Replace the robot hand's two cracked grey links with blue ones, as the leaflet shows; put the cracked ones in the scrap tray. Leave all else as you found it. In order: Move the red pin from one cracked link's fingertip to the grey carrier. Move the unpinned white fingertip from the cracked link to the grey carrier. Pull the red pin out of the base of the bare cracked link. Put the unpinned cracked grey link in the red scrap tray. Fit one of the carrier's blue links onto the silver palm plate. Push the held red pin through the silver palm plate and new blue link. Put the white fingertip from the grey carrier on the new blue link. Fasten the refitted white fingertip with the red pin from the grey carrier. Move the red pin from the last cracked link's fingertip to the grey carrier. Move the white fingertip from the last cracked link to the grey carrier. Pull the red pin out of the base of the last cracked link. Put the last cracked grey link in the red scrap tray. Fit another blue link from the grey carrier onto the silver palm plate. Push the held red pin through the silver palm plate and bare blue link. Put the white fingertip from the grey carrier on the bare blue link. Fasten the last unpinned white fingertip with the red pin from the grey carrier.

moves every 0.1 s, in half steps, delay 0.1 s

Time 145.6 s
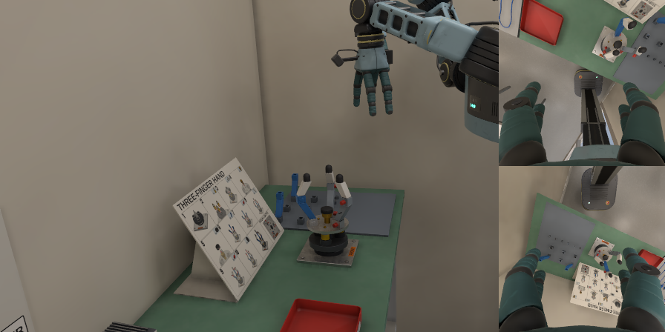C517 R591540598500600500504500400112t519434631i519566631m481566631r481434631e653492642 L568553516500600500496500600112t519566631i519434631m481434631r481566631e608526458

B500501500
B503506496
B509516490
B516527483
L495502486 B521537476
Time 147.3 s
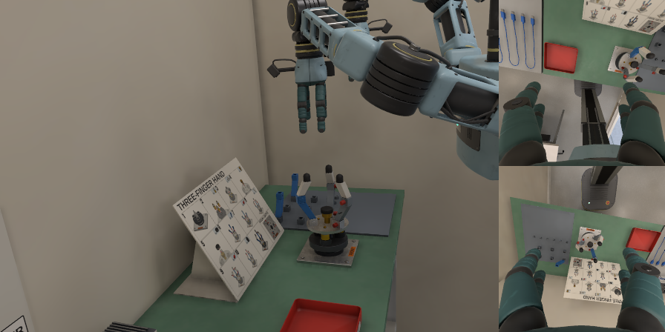C517 R571539565500600500480501402112t519434631i519566631m481566631r481434631e644493594 L529553491500600500519500598112t519566631i519434631m481434631r481566631e556526426

hold
hold
hold
hold
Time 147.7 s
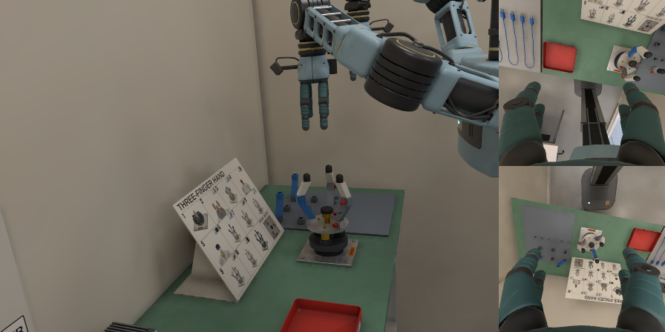C517 R573540567500600500480500402112t519434631i519566631m481566631r481434631e643492594 L531553493500600500519500598112t519566631i519434631m481434631r481566631e556526426

hold
hold
hold
hold
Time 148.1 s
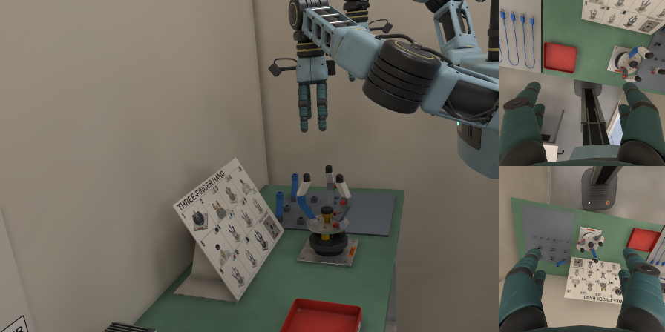C517 R572540566500600500481500402112t519434631i519566631m481566631r481434631e643492594 L530553492500600500519500598112t519566631i519434631m481434631r481566631e556526426

hold
hold
hold
R502500494495502503500
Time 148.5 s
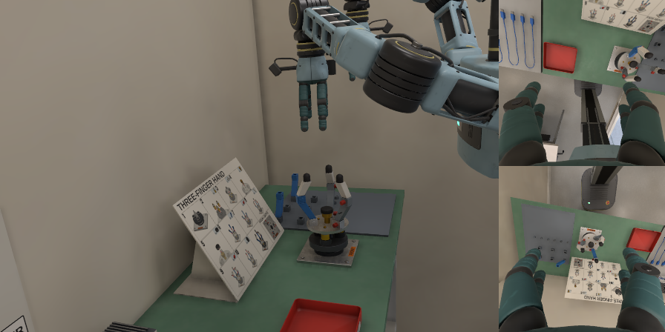C517 R572540566500600500481500402112t519434631i519566631m481566631r481434631e643492594 L530553493500600500519500598112t519566631i519434631m481434631r481566631e556526426

R499500489486504505500
R493500480477506509500e510508511
R487500472465510514500e515510514
R481496462454514519500e522516520
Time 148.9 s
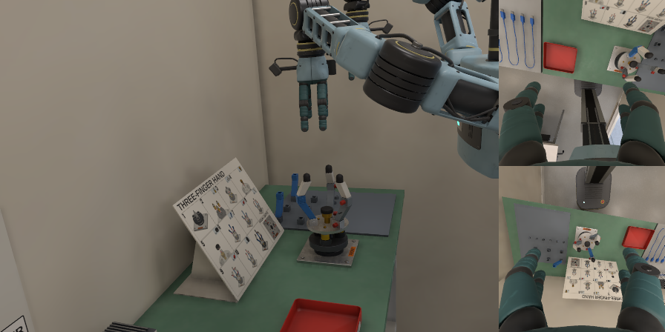C517 R571540564498600493479493403112t519434631i519566631m481566631r481434631e644493596 L530553493500600500519500598112t519566631i519434631m481434631r481566631e556526426

R475486454443520522500e526522527
R467472450431526526500e528530534
R459456452420534529500e531536539
R449436458409540530500e532544543
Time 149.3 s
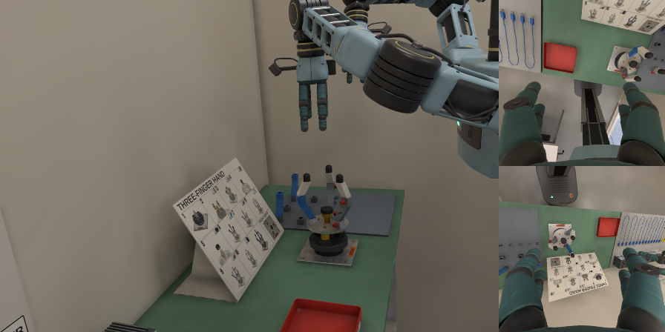C517 R566538556484592463471460413112t519434631i519566631m481566631r481434631e648497599 L530553493500600500519500598112t519566631i519434631m481434631r481566631e556526426

R441416472397548529500e534552546
R433400495388558525500e533560548
R427392526381566519500e531568549
R423396565373574510500e526576552
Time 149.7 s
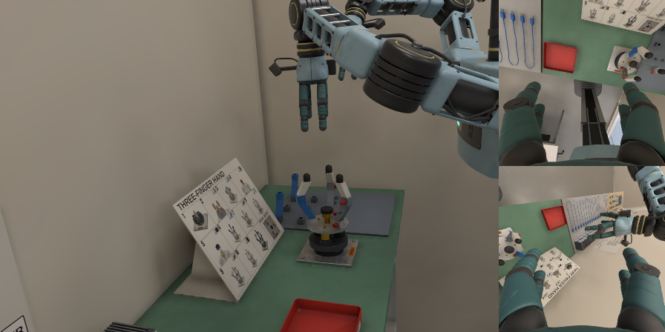C517 R555524550456554428463416460112t519434631i519566631m481566631r481434631e654505607 L530553493500600500519500598112t519566631i519434631m481434631r481566631e556526426

R423416604368580499500e522584551
R424458635364584481500e514592551
R431510647365584463500
R453538624372576452500
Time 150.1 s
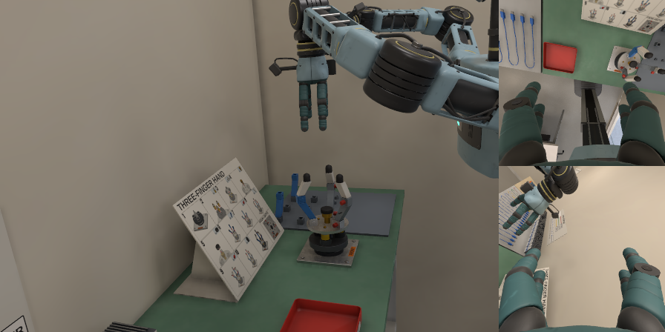C517 R540507565422498438465419547112t519434631i519566631m481566631r481434631e658518615 L530553493500600500519500598112t519566631i519434631m481434631r481566631e556526426

R493538575385564449500e505584530
R526536536400556447500e502578525
R545554516415548439500e490576522
R538586506429532430500e463576523
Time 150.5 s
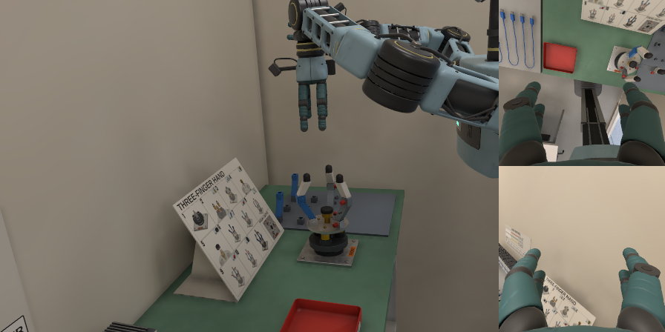C517 R535513584402494480481483597112t519434631i519566631m481566631r481434631e660532621 L530553493500600500519500598112t519566631i519434631m481434631r481566631e556526426

R496612493446504430500e426582530
R446626467462478439500e388582527
R414632434477460446500e362568516 Le500496500
R411632398490450452500e355542502 Le502496501
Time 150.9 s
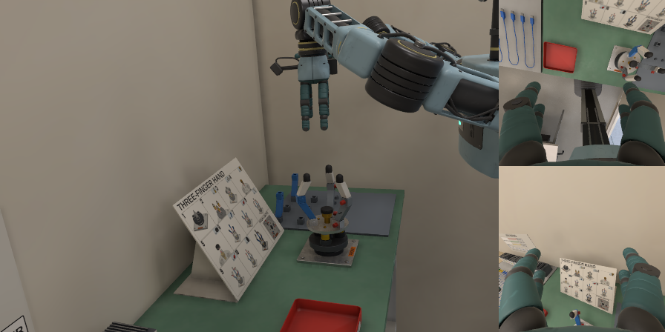C517 R536530584405528484491524597112t519434631i519566631m481566631r481434631e650545625 L531553493500600500519500598112t519566631i519434631m481434631r481566631e556526426

R423628366505442456500e355514487 Le502500501
R442624351517440459500e358488473 Le502500501
R460620353527442461500e366468461 Le499500502
R475618372536444464500e376450451
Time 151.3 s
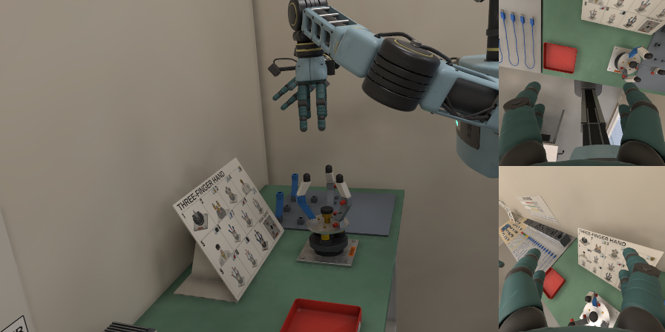C517 R522552567423549458471531590112t519434631i519566631m481566631r481434631e625550624 L530553493500600500519500598112t519566631i519434631m481434631r481566631e556525426

R485614399543448468500e389436442
R493608432551454470500e405426436
R516600479562462460500e421422432
R547582527567472447500e443430440
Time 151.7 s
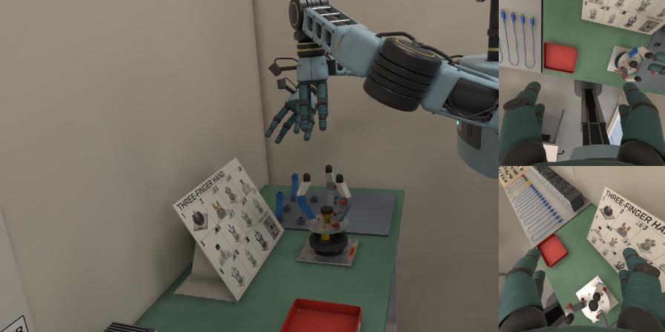C517 R518573545453573450447522582112t519434631i519566631m481566631r481434631e605541614 L530553493500600500519500598112t519566631i519434631m481434631r481566631e556525426

R574554558568484439500e458444448
R585524572563490440500e470456457
R584500574560494443500e475462460
R577484570555496448500e479468463
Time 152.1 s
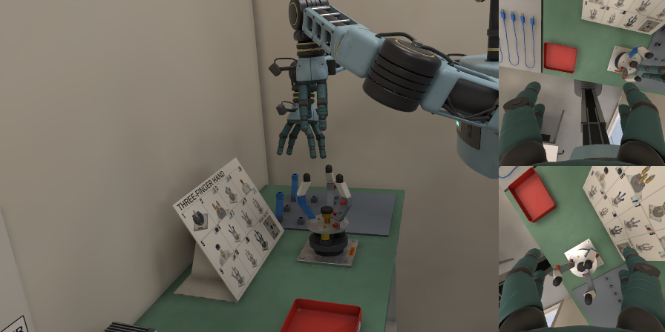C517 R527588550486597478438508578112t519434631i519566631m481566631r481434631e597530606 L530553492500600500519500598112t519566631i519434631m481434631r481566631e556525426

R569474561549498453500e482472466
R561468553544500458500e483476469
R551464544538500464500e485478471
R540466535530502471500
